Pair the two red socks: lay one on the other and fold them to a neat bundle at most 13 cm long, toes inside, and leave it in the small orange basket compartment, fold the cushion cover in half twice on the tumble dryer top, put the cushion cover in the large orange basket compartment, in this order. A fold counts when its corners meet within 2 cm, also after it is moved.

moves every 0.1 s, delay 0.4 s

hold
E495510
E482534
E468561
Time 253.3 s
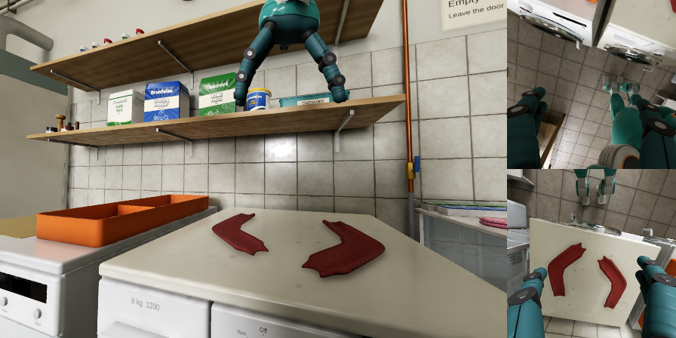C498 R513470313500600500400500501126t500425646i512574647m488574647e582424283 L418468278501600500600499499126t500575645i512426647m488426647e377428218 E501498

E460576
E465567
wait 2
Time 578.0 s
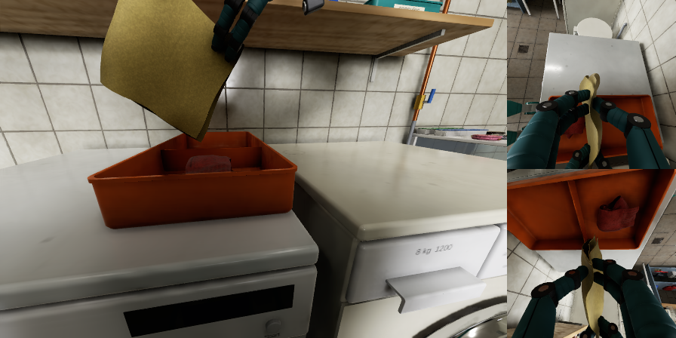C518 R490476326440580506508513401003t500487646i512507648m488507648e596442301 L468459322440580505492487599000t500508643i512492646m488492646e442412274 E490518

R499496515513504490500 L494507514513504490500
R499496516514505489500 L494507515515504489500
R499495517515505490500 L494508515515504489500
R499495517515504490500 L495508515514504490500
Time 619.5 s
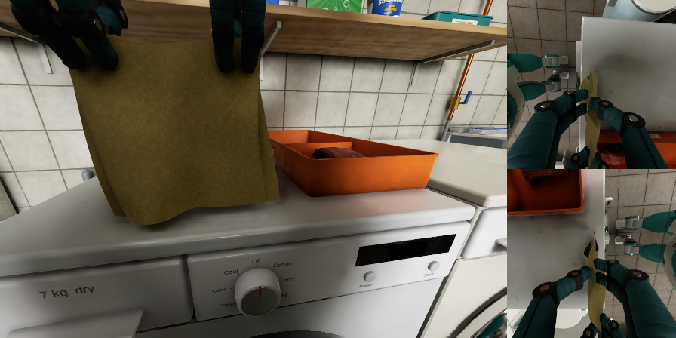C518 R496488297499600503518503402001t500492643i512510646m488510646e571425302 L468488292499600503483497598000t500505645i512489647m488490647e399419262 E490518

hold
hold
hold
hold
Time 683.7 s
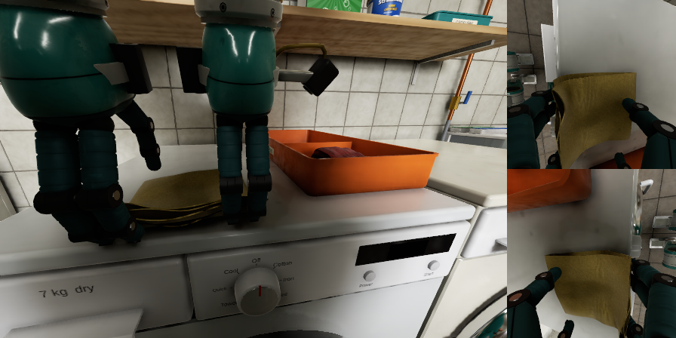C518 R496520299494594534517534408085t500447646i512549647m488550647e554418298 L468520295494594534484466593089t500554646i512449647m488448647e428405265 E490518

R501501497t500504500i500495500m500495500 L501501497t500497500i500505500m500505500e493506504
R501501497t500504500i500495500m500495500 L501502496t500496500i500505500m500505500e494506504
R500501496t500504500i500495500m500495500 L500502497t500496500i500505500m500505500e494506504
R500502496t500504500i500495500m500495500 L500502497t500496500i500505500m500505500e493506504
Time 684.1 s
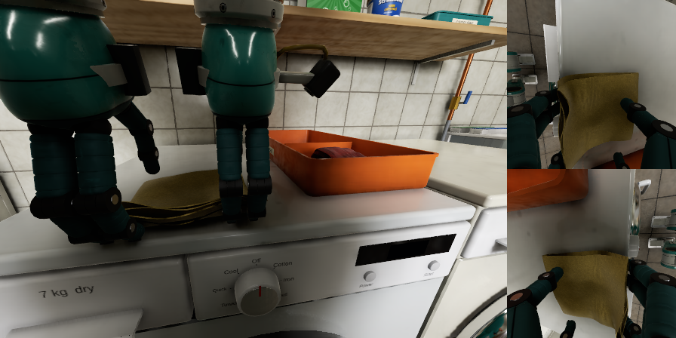C518 R496521298494594533516533407076t500451645i512544647m488544647e554418298 L468521294494594533483467593080t500551646i512454647m488454647e424408267 E490518

R500501497t500505500i500495500m500495500 L500501497t500496500i500505500m500505500e493507504
R501502497t500505500i500495500m500495500 L501501496t500496500i500505500m500505500e494507504
R501501496t500505500i500495500m500495500 L501501496t500495500i500505500m500505500e495506503
R501501496499500500500t500505500i500495500m500495500 L501501497t500495500i500505500m500505500e494507504
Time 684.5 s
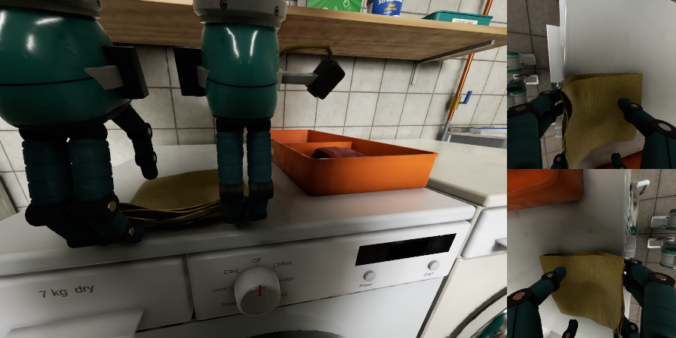C518 R496521297494594533516534407066t500455645i512538647m488539647e553418298 L468522292494594533483467593070t500547646i512460647m488459647e421411269 E490518

R500501497t500505500i500495500m500495500 L500501497t500495500i500505500m500505500e494506503
R500502497t500505500i500495500m500495500 L500501497499500500500t500495500i500505500m500505500e495506503
R501502496t500505500i500495500m500495500 L500502496t500495500i500505500m500505500e495507503
R501501496t500505500i500495500m500495500 L501501497t500495500i500505500m500505500
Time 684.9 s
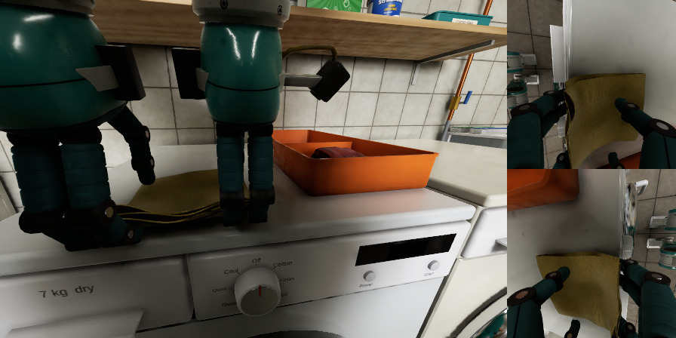C518 R496522295494594532517533407055t500461645i512533647m488533647e553418298 L469522291494594533483467593060t500541646i512465647m488464647e419414271 E490518

R501501496t500505500i500495500m500495500 L501502496t500495500i500505500m500505500
R500501497t500505500i500495500m500495500 L501501496t500495500i500505500m500505500
R500501497t500505500i500495500m500495500 L500501496t500495500i500505500m500505500
R501501497t500505500i500495500m500495500 L500501497t500495500i500505500m500505500
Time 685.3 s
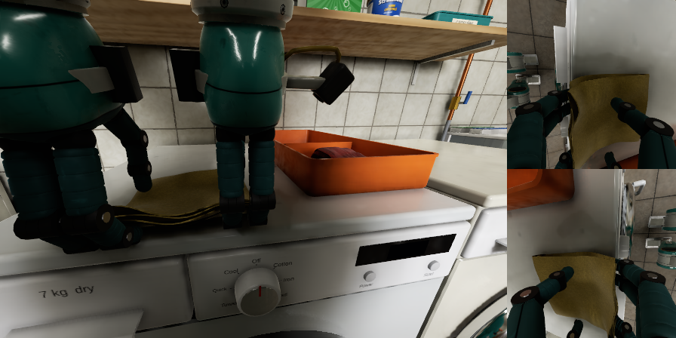C518 R497522293494595532517533407044t500467646i512527647m488528647e552418299 L469523289494595532483468593048t500536646i512471647m488470647e417416272 E490518

R501501497t500505500i500495500m500495500 L501502497t500495500i500505500m500505500
R500502496t500505500i500495500m500495500 L501502497t500495500i500505500m500505500
R500502496499500500500t500505500i500495500m500495500 L501501497t500495500i500505500m500505500e502498501
R501501496t500505500i500495500m500495500 L501501496499501499500t500495500i500505500m500505500e516486494
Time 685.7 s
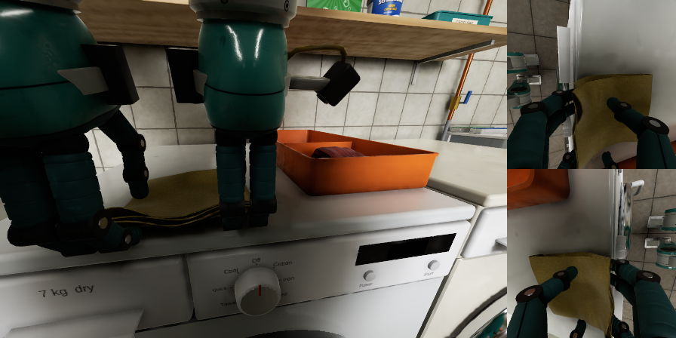C518 R497523292494594532517533407032t500473646i512522647m488522647e551418299 L469523288494595532484468593037t500530646i512476647m488475647e417416272 E490518

R501501497t500505500i500495500m500495500 L501501496t500495500i500505500m500505500e528474488
Rt500505500i500495500m500495500 L500500498500500500500t500495500i500505500m500505500e520482491
Rt500505500i500494500m500494500 Lt500495500i500505500m500506500e504496498
R499497504499500499500t500505500i500494500m500494500 L499497504499500500500t500495500i500505500m500506500e493502499
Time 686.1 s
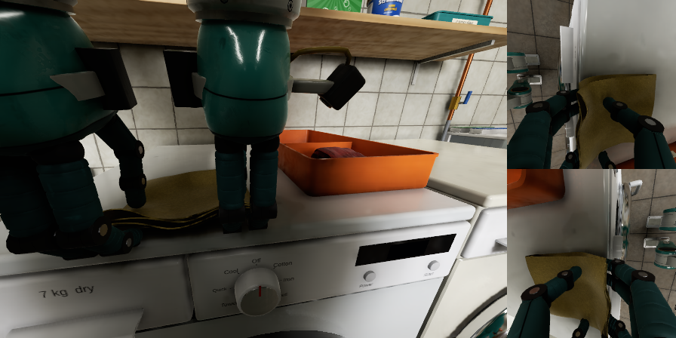C518 R497524290494595531517532407021t500479645i512516647m488517647e551418298 L470524286495595531484468593026t500524646i512482647m488481647e421414272 E490518

R498493508498500499500t500505500i500494500m500494500 L499493508498500500500t500495500i500505500m500506500e487502497
R498487513497500500500t500505500i500494500m500494500 L498488513497500500500t500495500i500505500m500506500e479503494
R498482518496500500500t500505500i500494500m500494500 L497482518496500499500t500495500i500506500m500506500e472506493
R497479521495500499500t500506499i500494499m500493499 L497479522495500499500t500495500i500506500m500506500e468511495
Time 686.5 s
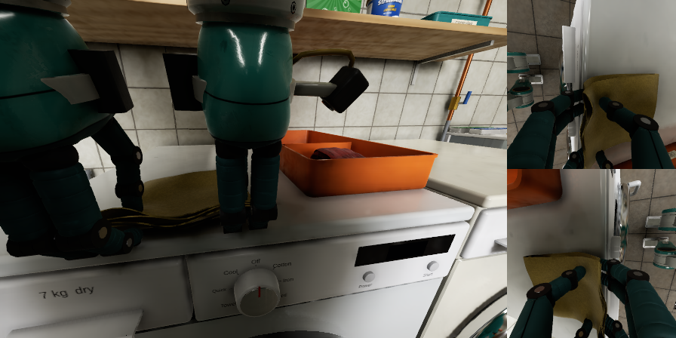C518 R497523291495595531517531407009t500484646i512510647m488511647e551418298 L470524286495595531484469594014t500518646i512487647m488487647e424410269 E490518

R496478522494500499500t500505499i500494499m500493499 L496479523495500499500t500495500i500506500m500506500e470515497
R496480521494500499500t500514494i500489495m500489495 L495480522495500499500t500493499i500507499m500507499e476515498
R497480519495500499500t500524487i500481490m500482490 L496480520495500499500t500492497i500507497m500506497
R498485515497500499500t500532481i500475486m500476486 L498485515496500499500t500481491i500516493m500515493
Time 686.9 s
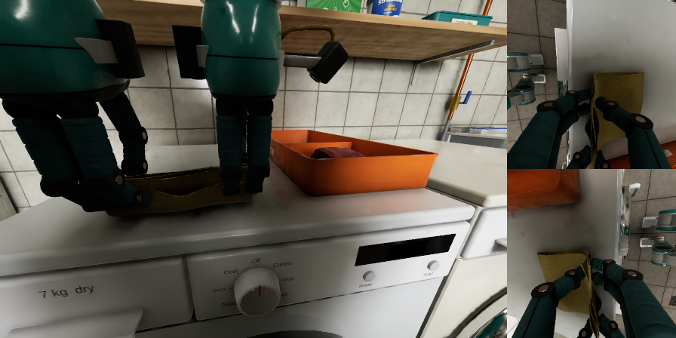C518 R496516298495597525517526405003t500486647i512506648m488507648e559417298 L468516293495597525483474595004t500514646i512492647m488493647e413413267 E490518

R499491509498500499500 L499491509t500471483i500523487m500523487
R499496504 L499496504t500469481i500526485m500525486
L500498502
L500500501500500500500t500469482i500526486
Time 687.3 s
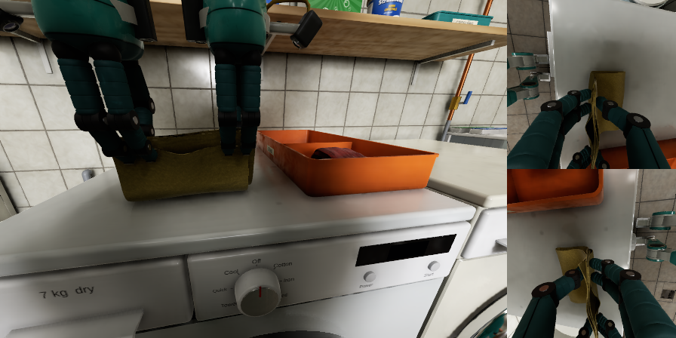C518 R495508306497598518517518403001t500487647i512505648m488506648e564417298 L467508301497598518483482597002t500513647i512493648m488494648e406417266 E490518

L500500500
hold
R500501500 L500500499
R501504498 L501504497501500500500
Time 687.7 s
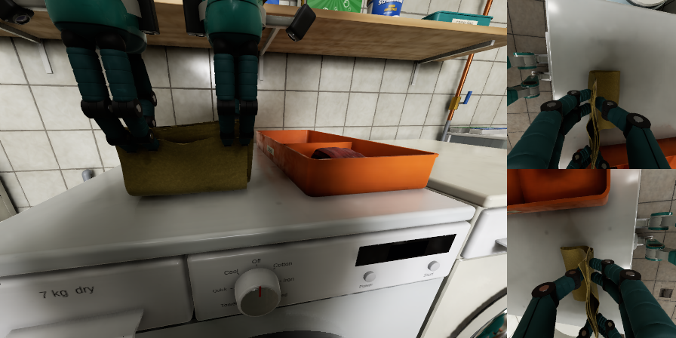C518 R494507307497598517517517403001t500487646i512505648m488506648e564417298 L467507303497598517483483597001t500512646i512493648m488495647e406417266 E490518

R501508495501500500500e497496498 L502509493
R501511492503500501500e494497498 L502513490502500501500
R501513490504500501500e494499500 L501515488503500501500
R502514490503500501500e492500500 L502515487504500501500
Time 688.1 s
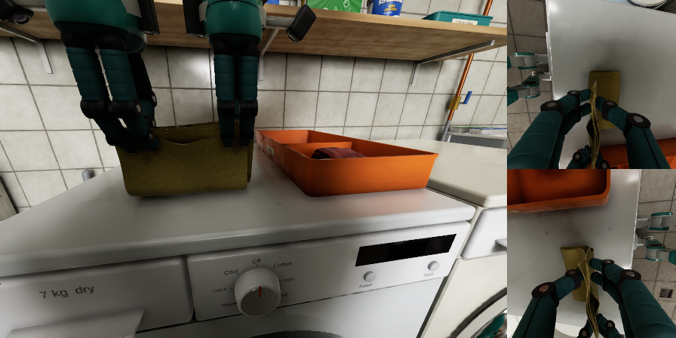C518 R494508307497598517517518403001t500487646i512505648m488506648e564418298 L467508302497598518483482597001t500512646i512493648m488495647e406417266 E490518

R502514491503500501500 L502514487504500501500
R501512491504500501500 L502514488503500500500
R501511491504500500500 L502513489503500500500
R501510492504500500500 L501512489504500501500
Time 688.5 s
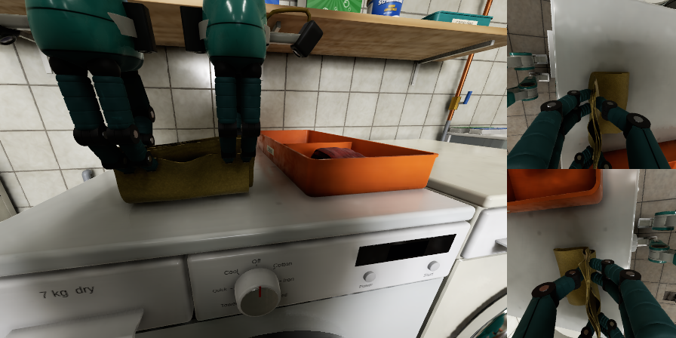C518 R495513303496598522517522404001t500487646i512505648m488506648e561417298 L468514297496597522483478596001t500512646i512493648m488495647e408417268 E490518

R501510492503500501500 L501511490503500501500
R501509493502500501500 L501510491502500501500
R501508495502500500500 L501509493
R501506496 L501506495501500500500
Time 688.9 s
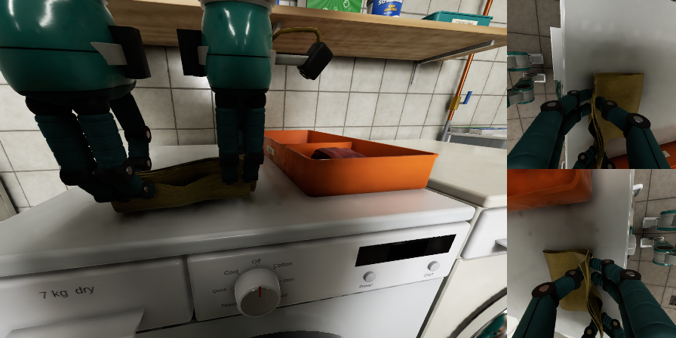C518 R496518299495596527517528405001t500487646i512505648m488506648e557417298 L469520292495596528483472595001t500512646i512493648m488495647e411418270 E490518

R501504497 L500505496
L500503497
R501501500
hold
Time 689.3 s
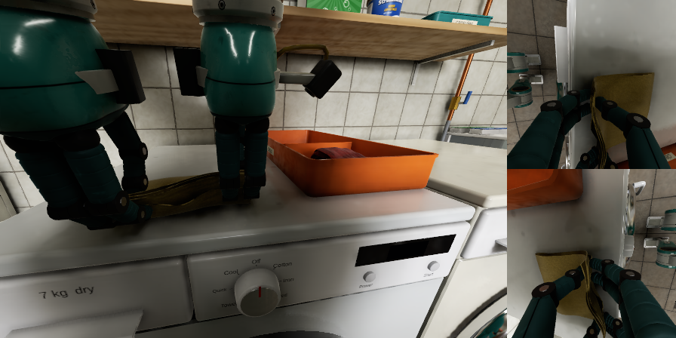C518 R496522296495595530517530406001t500487646i512505648m488506648e553418298 L469523289495595530484470594001t500512646i512493648m488495647e414420273 E490518

hold
Rt500514492
Rt500485500
Rt500484500
Rt500482500
Rt500482499
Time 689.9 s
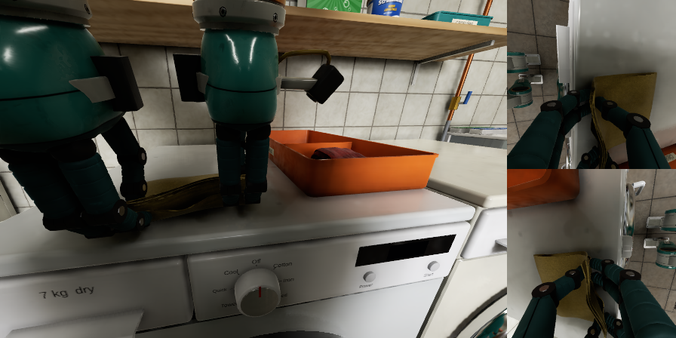C518 R496522296495595530517530406001t500487646i512505648m488506648e553418298 L469524289495595530484469594001t500512646i512493648m488495647e414420273 E490518

hold
R500500500
hold
hold
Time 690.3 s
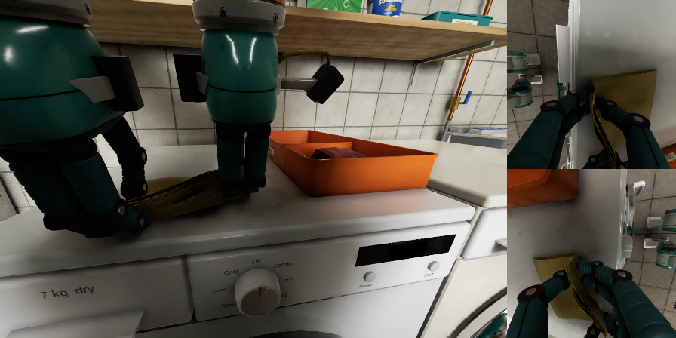C518 R496522296495595530517530406003t500466647i512484637m488487638e553418298 L469524289495595530484469594001t500512646i512493648m488496647e414420273 E490518

hold
R500501498
R500503497
R500504496
R501504496
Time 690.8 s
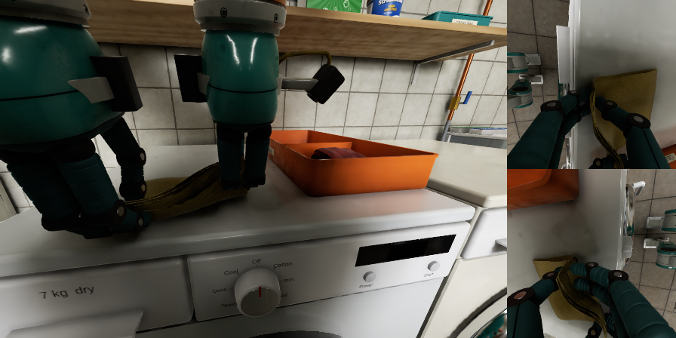C518 R496522296495595530517530406009t500455646i512481634m488482635e553418298 L469524289495595530484470594001t500512646i512493648m488496647e414420273 E490518

R501504496
R501504495
R501504495
R500504495
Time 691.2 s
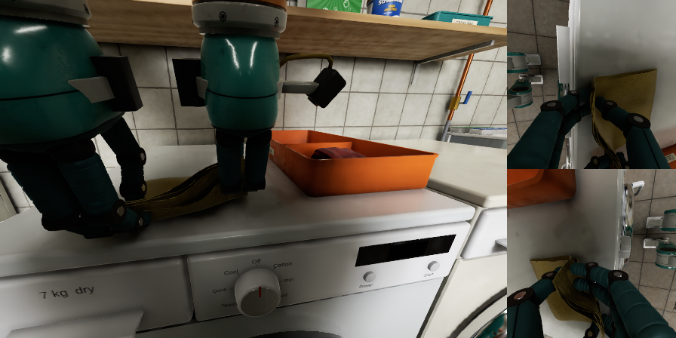C518 R496524295495595530517530406009t500455646i512481634m488482634e552419299 L469524289495595530484470594001t500512646i512493648m488495647e414420273 E490518

R500504496
R501504496e494499498
R501504495e495499499
R500503495
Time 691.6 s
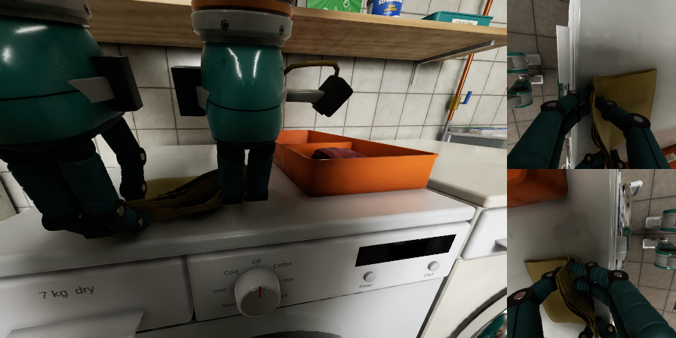C518 R497525292495595530517530406009t500455646i512481634m488482634e550420299 L469524289495595530484470594001t500512646i512493648m488495647e414420273 E490518

R500504495
R501504495
R501504496
R501504496
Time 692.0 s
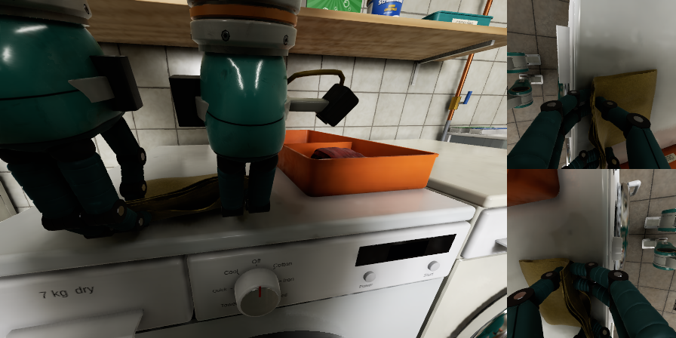C518 R497527290495595530517530406010t500454646i512481634m488482634e548420299 L469524289495595530484470594001t500512646i512493648m488495647e414420273 E490518

R501504496500500500500
R501504496
R501504497
R501503497t500504500
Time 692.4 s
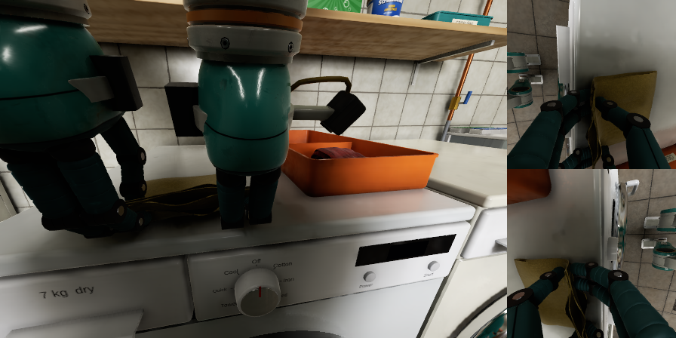C518 R497528289495595530517531406013t500452646i512481634m488482635e546421299 L469524289495595530484470594001t500512646i512493648m488495647e414420273 E490518

hold
hold
R500501500
hold
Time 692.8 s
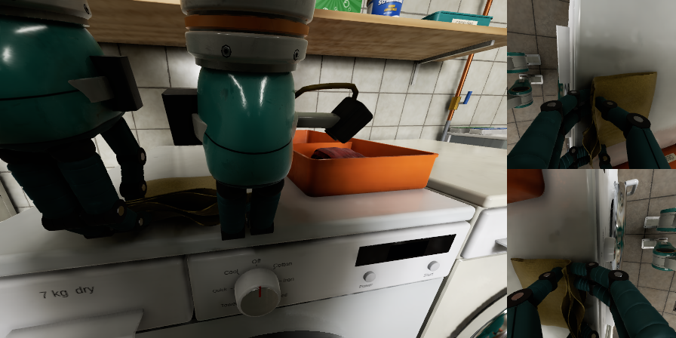C518 R498530287495595531517531406013t500452646i512481634m488482635e545421300 L469524289495595530484470594001t500512646i512493648m488495647e414420273 E490518

hold
R500500500497500500500
R500499500494500499500
R501497500490500498500
R501496500487500497500
R500497500488500498500
